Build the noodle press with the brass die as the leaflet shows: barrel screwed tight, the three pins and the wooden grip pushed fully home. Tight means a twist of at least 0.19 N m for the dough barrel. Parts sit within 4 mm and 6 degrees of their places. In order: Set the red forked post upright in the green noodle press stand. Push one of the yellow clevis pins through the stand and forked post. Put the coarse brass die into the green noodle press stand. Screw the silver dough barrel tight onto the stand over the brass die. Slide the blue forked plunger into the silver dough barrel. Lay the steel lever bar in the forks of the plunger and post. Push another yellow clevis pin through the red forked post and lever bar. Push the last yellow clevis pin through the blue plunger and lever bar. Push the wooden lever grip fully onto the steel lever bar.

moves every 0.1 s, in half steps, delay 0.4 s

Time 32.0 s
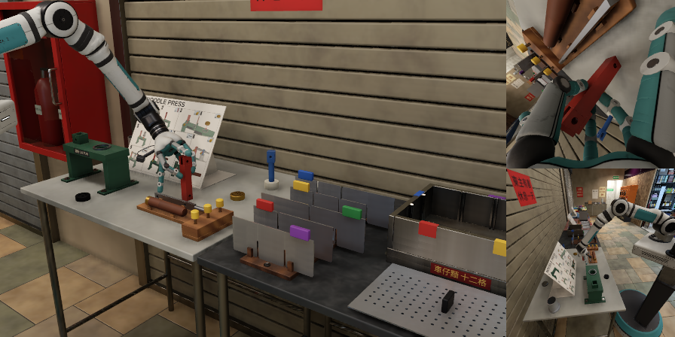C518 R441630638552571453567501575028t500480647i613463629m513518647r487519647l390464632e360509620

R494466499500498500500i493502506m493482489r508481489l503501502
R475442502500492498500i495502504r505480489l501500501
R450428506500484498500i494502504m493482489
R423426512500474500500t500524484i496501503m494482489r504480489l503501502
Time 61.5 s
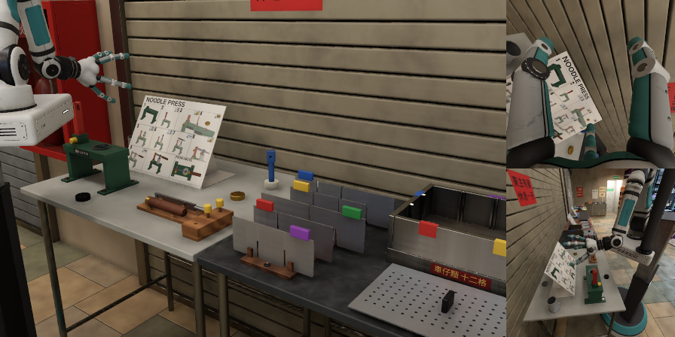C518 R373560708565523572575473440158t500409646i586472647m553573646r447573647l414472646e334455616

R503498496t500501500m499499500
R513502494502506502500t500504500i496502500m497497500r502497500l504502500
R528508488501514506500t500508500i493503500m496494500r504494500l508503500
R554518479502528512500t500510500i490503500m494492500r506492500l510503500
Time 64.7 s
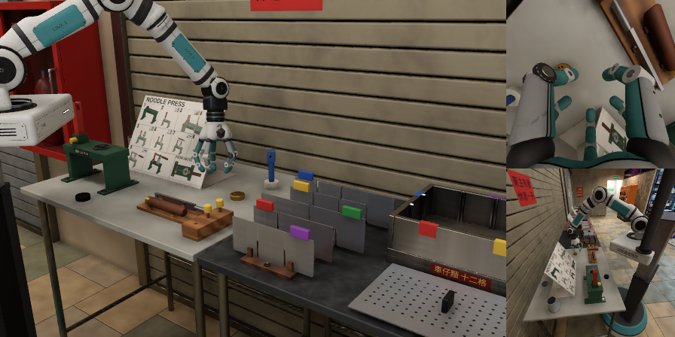C518 R473629637497599487431507572070t500457646i540487647m525535646r475535647l459487646e408497613

R498502500
hold
hold
hold
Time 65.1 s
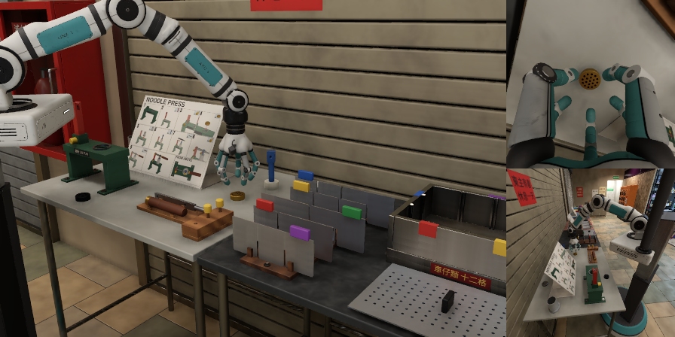C518 R483635636499600500448500585070t500457646i540487647m525535646r475535647l459487646e412504610

hold
hold
R496498499
hold
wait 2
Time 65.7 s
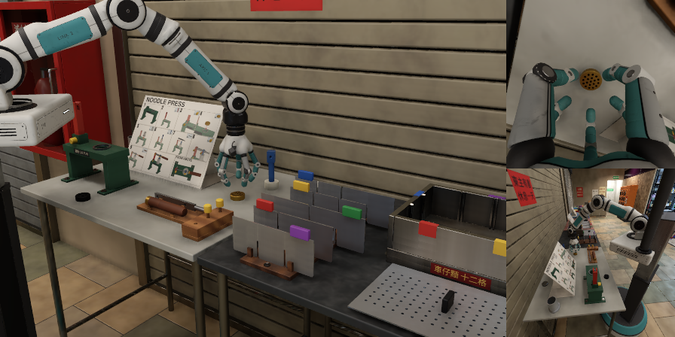C518 R483636636500600500447500585070t500457646i540487647m525535646r475535647l459487646e412504610

R496506497t500503500i497501500m499497500r502497500l503501500
R496518497t500502499i496501499m498497499r502497499
R498530498502500498500t500510497i485505495m491487495r509487495l515505495
R498534500t500502500i499500500m499499500r501498500l501500500
R498532500t500504500i494502499m496495499r504494499l507502499
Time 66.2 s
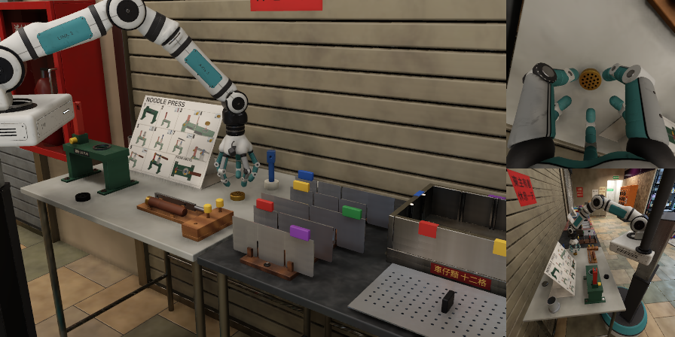C518 R483636636500600500447500585070t500457646i540487647m525535646r475535647l459487646e412504610

R498528500t500497502i506498503m503504503r496505503l495498503
R498522498
R498516498r497504501l496499501
R498508498i502499500
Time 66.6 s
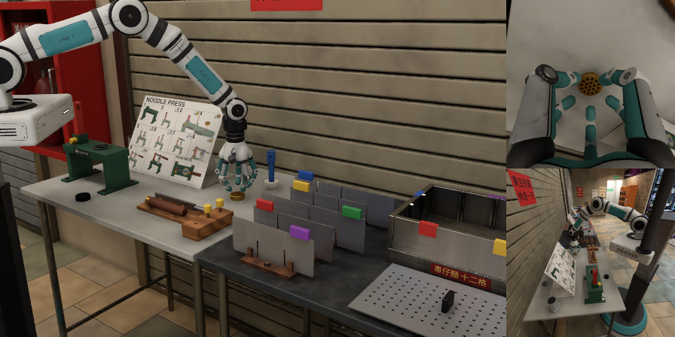C518 R483643636500600500447500585055t500463645i533490645m520528645r480528645l467489645e414509611

Rm501501500
hold
hold
Rt500503500i497501500m497496500r502498500l503501500
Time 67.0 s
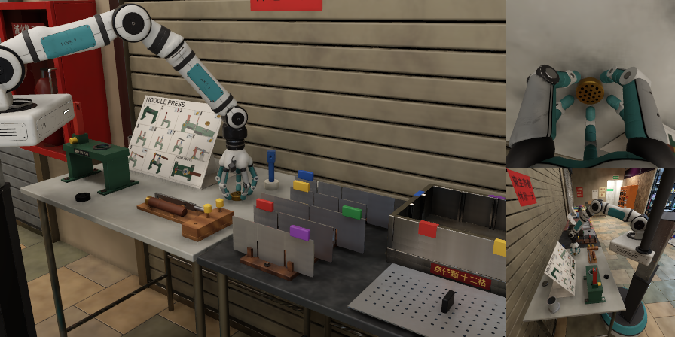C518 R483648636500600500447500585061t500461647i537488647m522531647r477531647l464488647e415513611

Rt500507500i493502500m495494500r504495500l507502500
Rt500510500i490503500m494491500r506492500l510503500
Rt500510500i490503500m497495500r506491500l510503500
Rt500505500i495502500m497495500r503496500l505502500
Rt500501499i499500499m498498499r501499499l502501499
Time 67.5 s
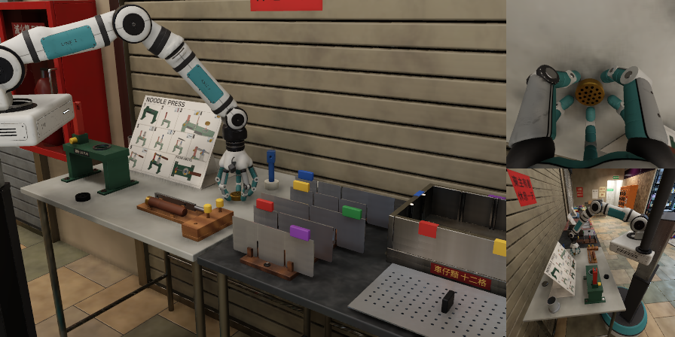C518 R483648636500600500447500585056t500464647i535489646m521529647r479530646l466489647e415513611

Rt500510495i486504493m490487493r508488493l515504493
Rt500519490i475508486m483477485r515478486l526508485
Rt500525487i468511480m479472479r519472480l533510479
Rt500525487m479472479r519473480l534510479
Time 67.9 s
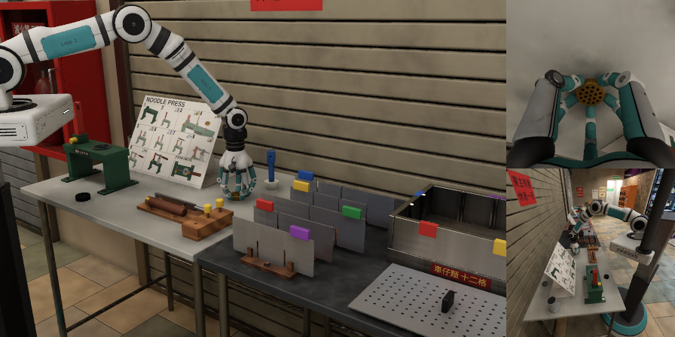C518 R483648636500600500447500585045t500470647i529491647m518525648r482525647l470491648e415512611

hold
Rm480472479
Rt500524487i469510480r519473480
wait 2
R498480498
R494462501
R470442507500496500500
R443428515500492500500
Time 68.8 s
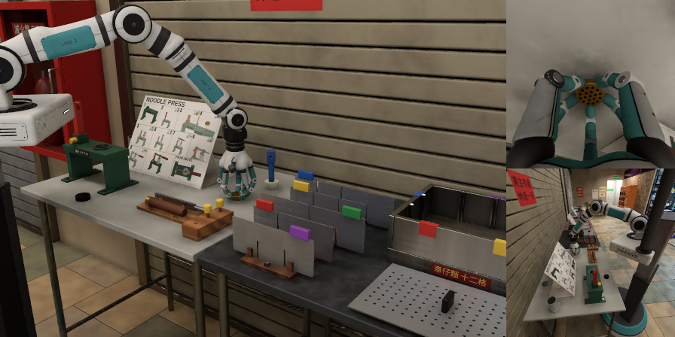C518 R483648636500600500447500585041t500471646i527491646m516523646r483524646l472492646e415513611

R417428525500488500500
R399438532500484500500
R391444535500484500500
R389446534500484502500
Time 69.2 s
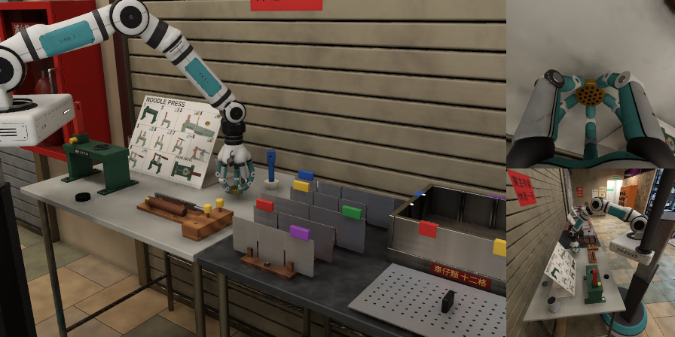C518 R479639638500600500446500584041t500471646i527491646m516523646r483524646l472491646e410500612

R389450532500484502500l534509479
R389452534500484502500
R387454534500484502500
R387458536500484502500
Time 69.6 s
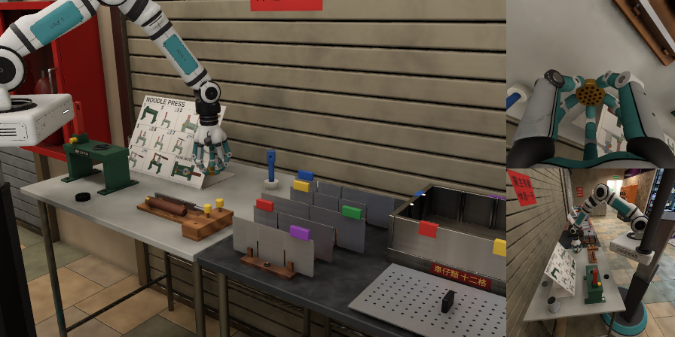C518 R456626645501600500436500577041t500471646i527491646m516523646r483524646l472492646e396482615

R385462536500482502500
R385464536502482502500
R383466535502482502500
R382468537500484500500
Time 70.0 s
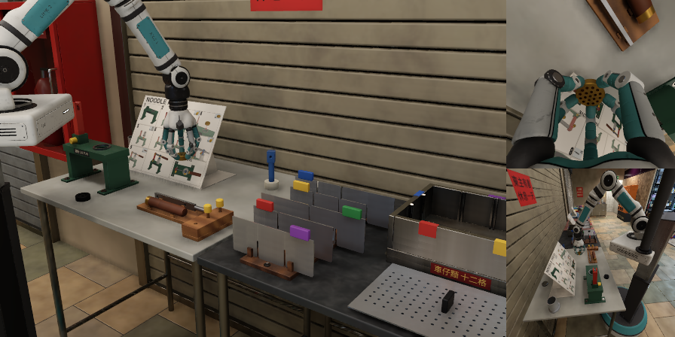C518 R429615654501600500426501567041t500471646i527491646m516523646r483524645l472491646e381470617

R382472537500484500500
R382474537502482502500
R382478537502482502500
R382484537500484502500
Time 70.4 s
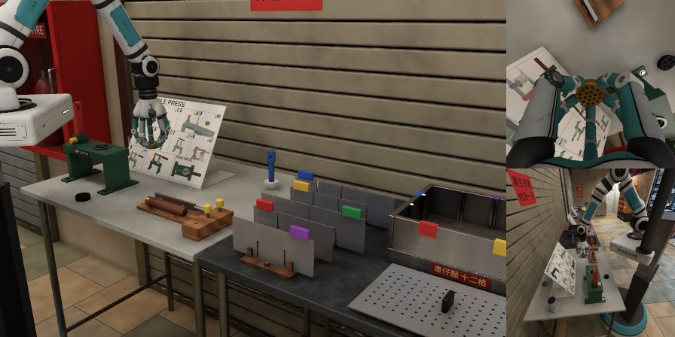C518 R403608663501600500418501557041t500471646i527491646m516523646r483524645l472491646e365461617

R391494535500484502500
R408506529500486502500i469510481r519473481l534508479
R446520520502492502500
R483526507
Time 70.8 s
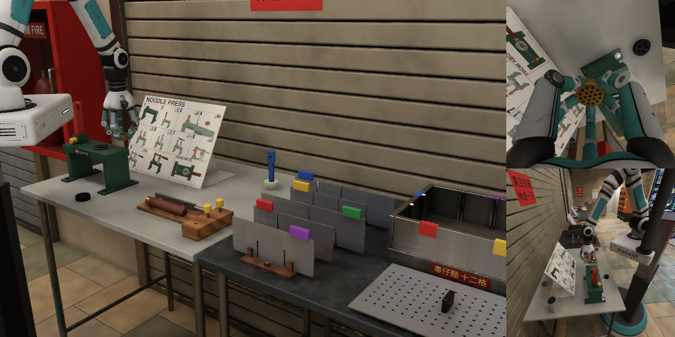C518 R380604670501600501412501547041t500471646i527491646m516523646r483524645l472491646e352457617

R500518500
hold
hold
hold
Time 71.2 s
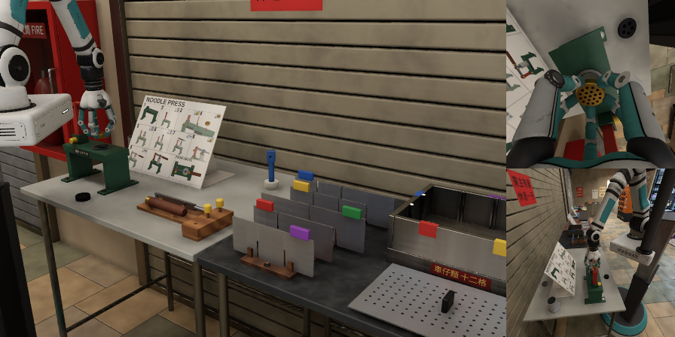C518 R364607676500600500408500539041t500471646i527491646m516523646r483523646l472491646e347459622

hold
R500500500
R502500498
hold
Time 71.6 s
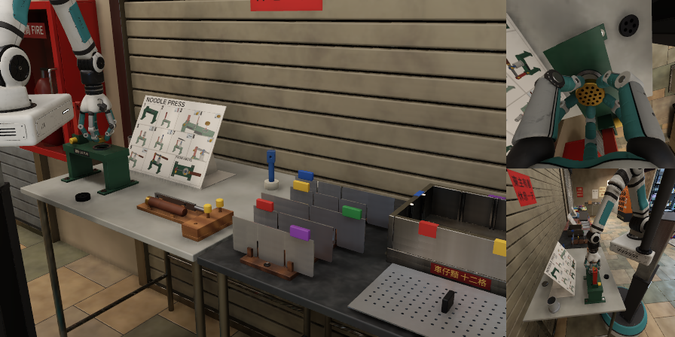C518 R364608676500600501408499539041t500471646i527491646m516523646r483523646l472491646e348459623

hold
hold
R500506498
R502516498
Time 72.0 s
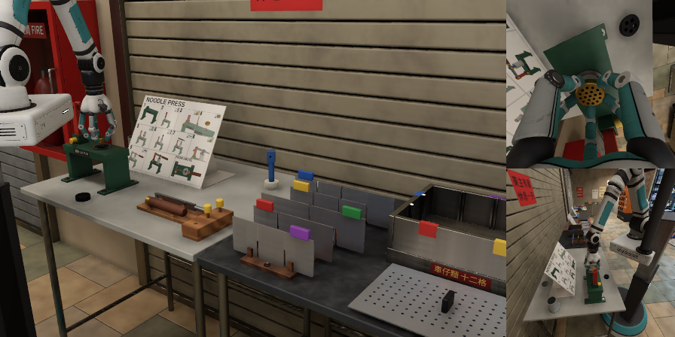C518 R364609676500600501408499539041t500471646i527491646m516523646r483523646l472491646e348460623

R502518500
R500514498
R498512498
R498510498
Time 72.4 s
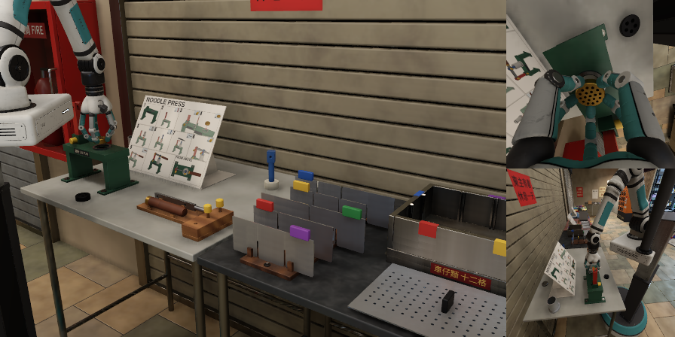C518 R365611676500600501408499539041t500471646i527491646m516523646r483523646l472491646e349461625

hold
hold
hold
R500500498t500513494i483505492m489485491r510485492l519504491
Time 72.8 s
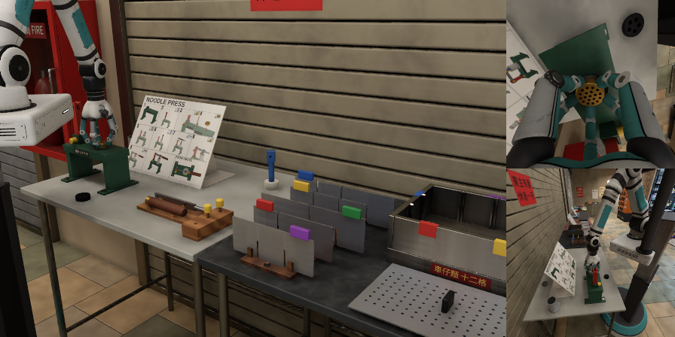C518 R365614676500600501408499539041t500471646i527491646m516523646r483523645l472491646e350462627

Rt500499500i499500500m500499500r500499500l501500500
Ri501500500m500501500r500501500l499500500
hold
Rt500500499m500501500r500500499
Ri501500500m500501500r500500499l499500500
Rt500496500i505498500m503504500r497503500l496498500
Rt500490500i510497500m507509500r494508500l491497500
Rt500488501i515495500m510514500r493510501l489496500
Rt500488500i516495500m511515500r493511501l489496500
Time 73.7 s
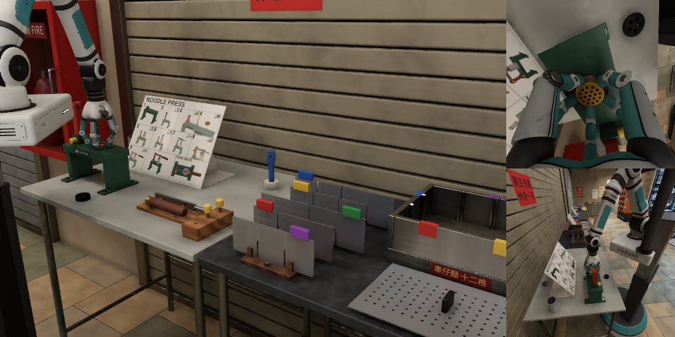C518 R365614676500600501408499539046t500469646i529491646m518524646r482525646l470491646e350462627

Rt500492500i510497500m506508500l492497500
Ri504499500m502503500r497504500l495498500
hold
Ri500500501r499501500
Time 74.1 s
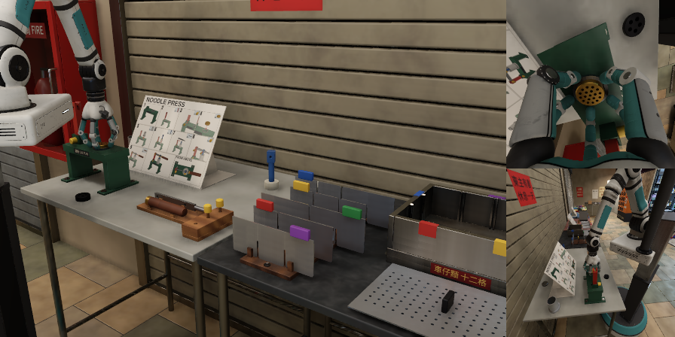C518 R365614676500600501408499539071t500457647i542486646m526536646r475534646l459487646e350463628

R500490498
R501478496
R500460502502500498500
R500444512504500499500
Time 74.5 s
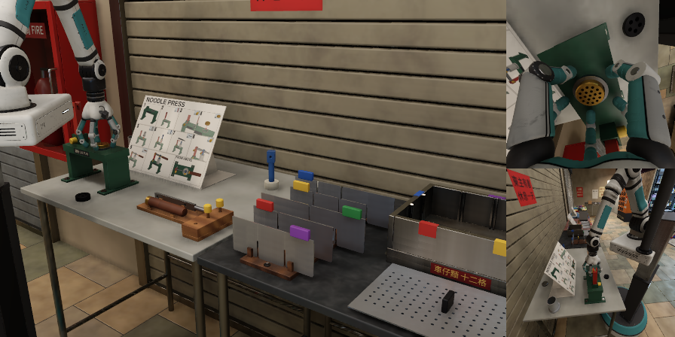C518 R365614676500600501408499539080t500452646i546485646m528539646r472538647l455485646e350463628

R500438522506500499500
R503440533509502497500
R502436549511502498500
R501426565515504496500
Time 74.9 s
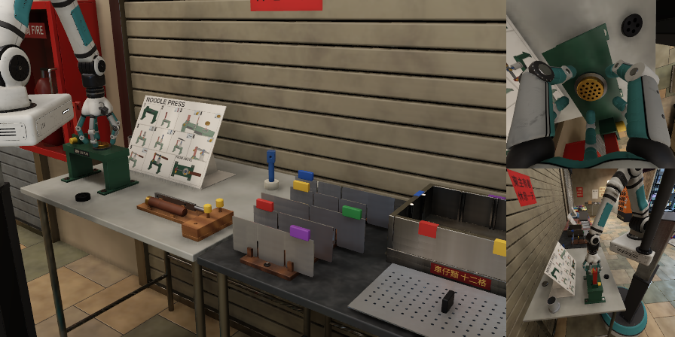C518 R365608677500600502408500539080t500452646i546485647m528539646r472539647l455485646e347459621

R502420575517506497500
R501418583519506497500
R500418587519506497500
R500418587518508499500
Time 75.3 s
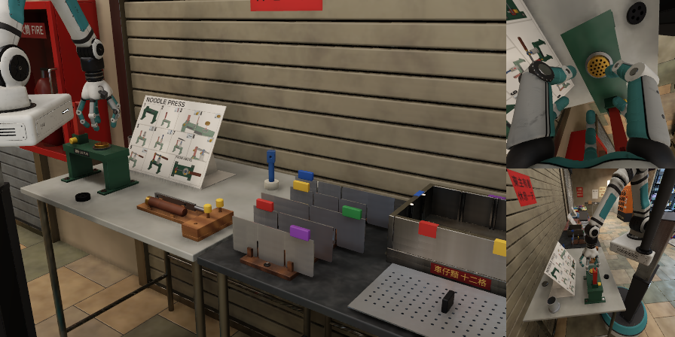C518 R365594687502600509409498540080t500452646i546485647m528539646r472539647l455485646e344455614

R498420587518508501500
R498422589518510501500
R499426591516512501500
R499428595516512503500
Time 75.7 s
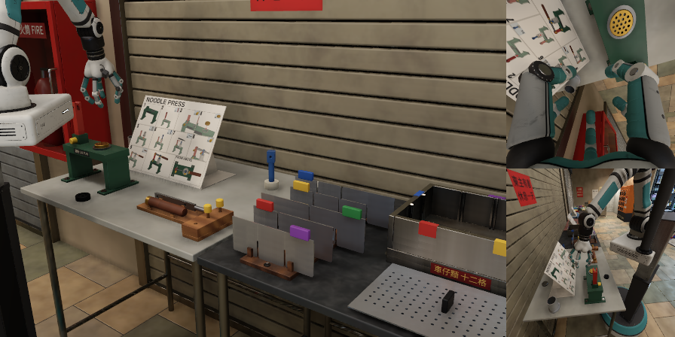C518 R365575706506597522411495545080t500452646i546485647m528539646r472539647l455485646e342454612

R498436599513516506500
R499446603511520508500
R503474606506526511500
R507514603500532514500
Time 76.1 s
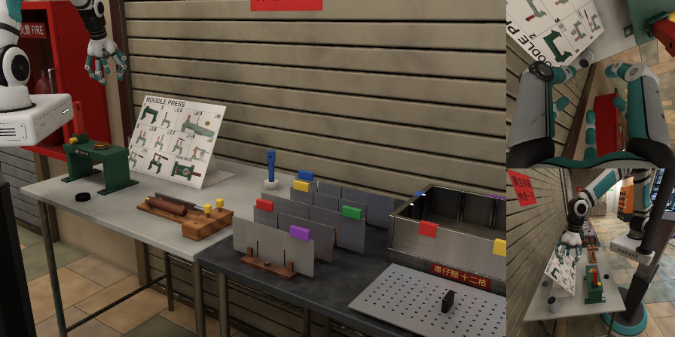C518 R365558727507594534415488551080t500452646i546485647m528539646r472539647l455485646e342456617

R510558585491534517500
R514592553485534516500
R516610525484530512500
R515614507482526509500
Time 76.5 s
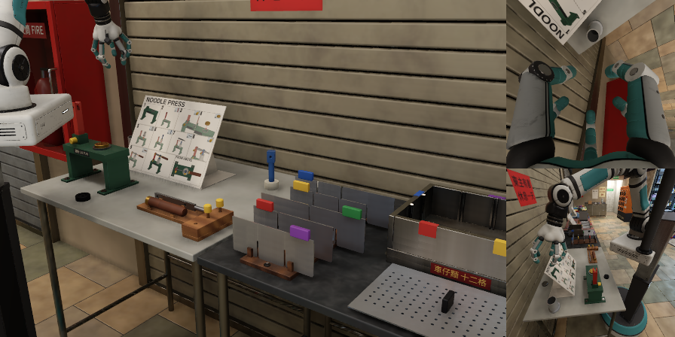C518 R365550751507593537426480564080t500452646i546485647m528539646r472539647l455485646e344466634

R513616496480524509500
R512618490481522507500
R512618488483518505500
R512618486483518505500
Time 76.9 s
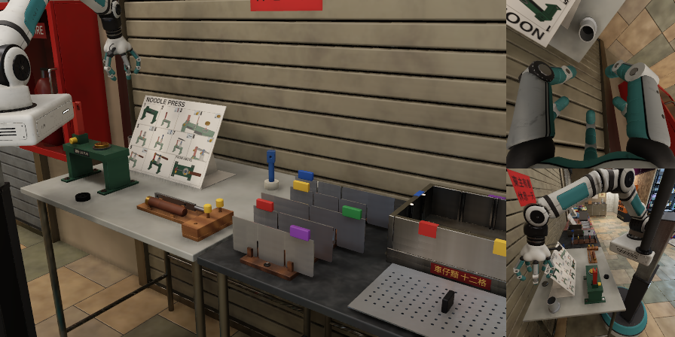C518 R369572762504597524447482583080t500452646i546485647m528539646r472539647l455485646e348483651

R512612486485516504500
R512604488489514502500
R508580489494510501500
R503552492496504501500
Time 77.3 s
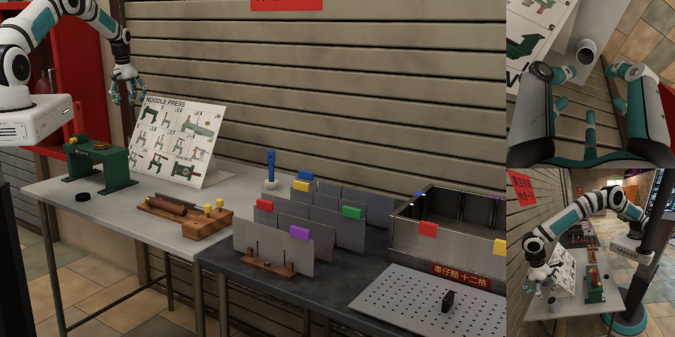C518 R371599760502600508462493592080t500452646i546485647m528539646r472539647l455485646e352502661

R501524496
R499510496
hold
hold
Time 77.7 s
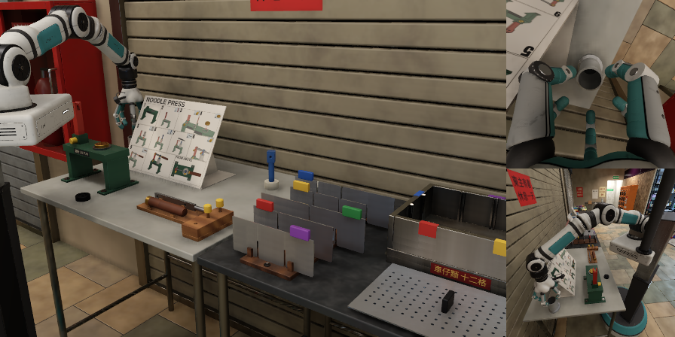C518 R374620757500600500471500596080t500452646i546485647m528539646r472539647l455485646e354516666

hold
R498498498500502500500
R498500498t500501500i498501500m499499500r501498500l501501500
R498512498t500504500i495502500m497496500r503496500l505502500
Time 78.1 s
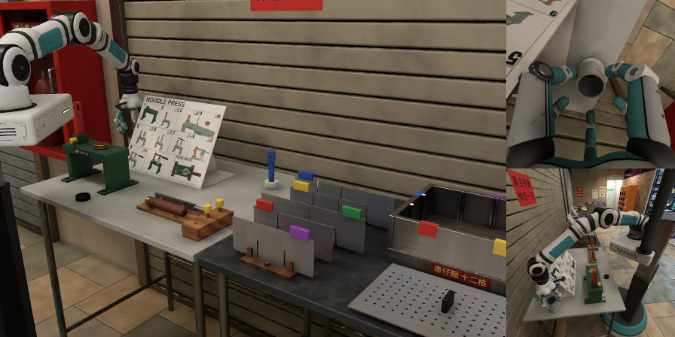C518 R374622757500600500471500596080t500452646i546485647m528539646r472539647l455485646e354516666

R500526498
R501534496502500498500t500500501i498500500m500499500r501499500l501500500
R501534496t500506499i490503497m495492498r506492498l509503498
R499530496t500501500i499500500m500499500r500499500l501500500
R498526498t500505499i494502499m497496499r503495499l506502499
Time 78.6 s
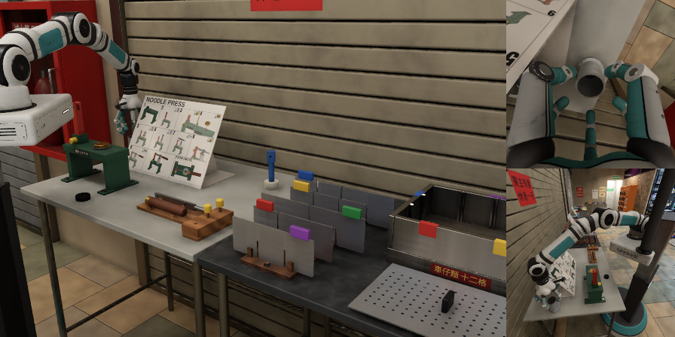C518 R374624757500600499471500596075t500454646i543486647m527537646r474537647l457486646e354519667

R498512498t500499500i504499501m501502501r498503501l497499501
hold
hold
hold
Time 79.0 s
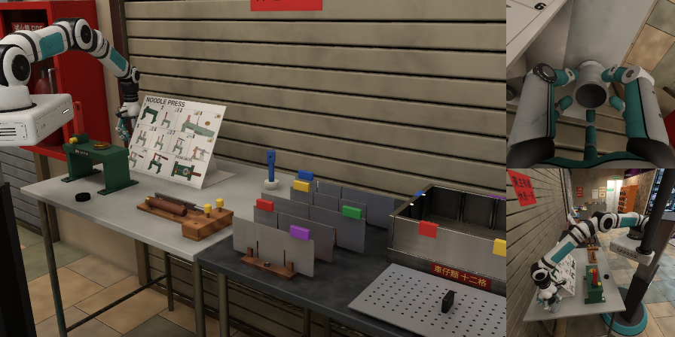C518 R374633757500600500471500596066t500458646i538488646m525533646r476532646l462488646e354523667

hold
hold
hold
hold
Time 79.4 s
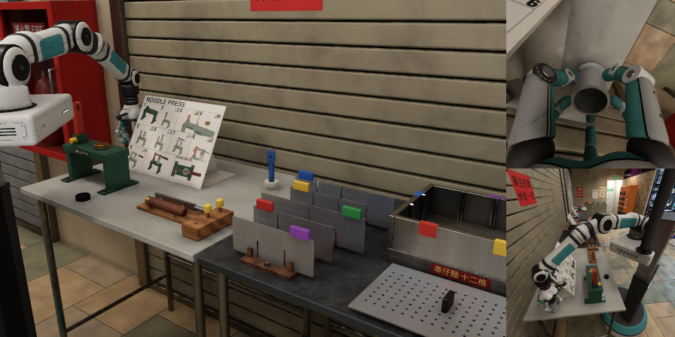C518 R374633757500600500471500596069t500457646i541487646m525534646r475535647l459487647e354524667

R499496496
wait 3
Rt500502500i497501500m498498500r502497500l503501500
Rt500506500i494502500m496495500r504494500l507502500
Rt500509500i491503500m494492500r506492500l510503500
Rt500510500i490503500m494492500r503496500l506502500
Rt500504501i495501500m497496500r503495500l505502500
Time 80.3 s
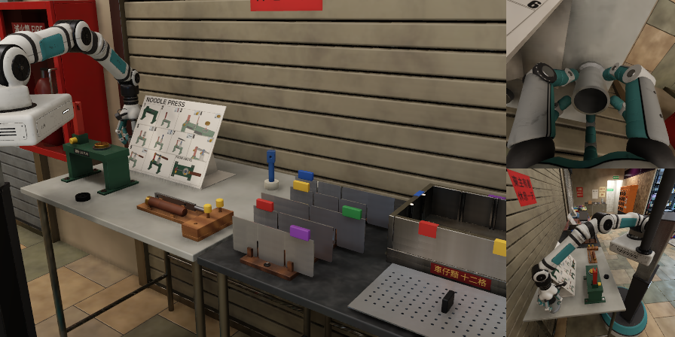C518 R374633757500600500471500596069t500457646i541487646m525534646r475534647l460487647e354523667

Rt500499500i499500499m499499499r502498499l502501499
Rt500509496i486504494m491487494r510486494l516505494
Rt500519491i474509487m483477487r517476486l528509486
Rt500525487i466511480m479471480r521470479l535512479
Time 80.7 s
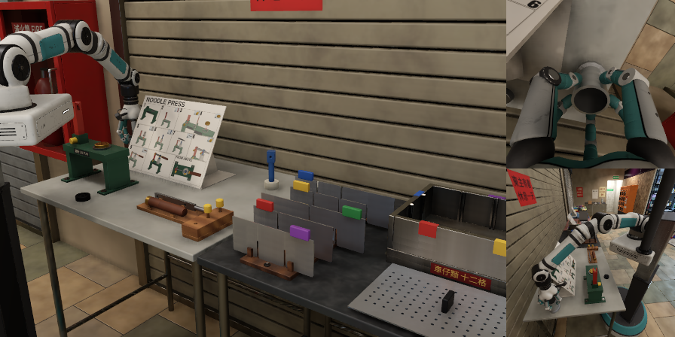C518 R374633757500600500471500596055t500465647i533489647m521529647r479529647l466489647e354523667

Rr521471480l534512480
R498488498i467512481
R498476498t500523489l533511481
R493452495500496500500
R484424487500490500500
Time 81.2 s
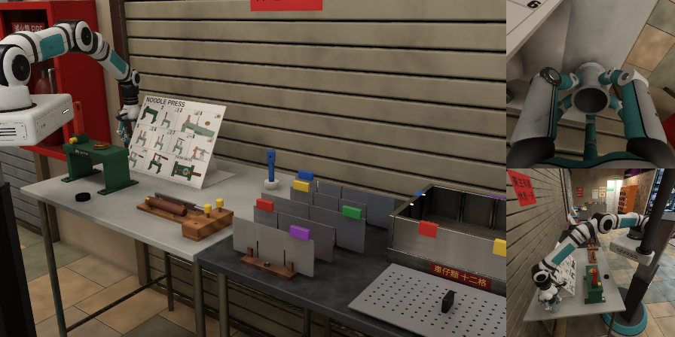C518 R374633757500600500471500596051t500467645i532489646m520527646r480527646l469490646e354523667

R473402477500482500500
R465394466500474500500
R460394457500468500500
R457396450498462500500
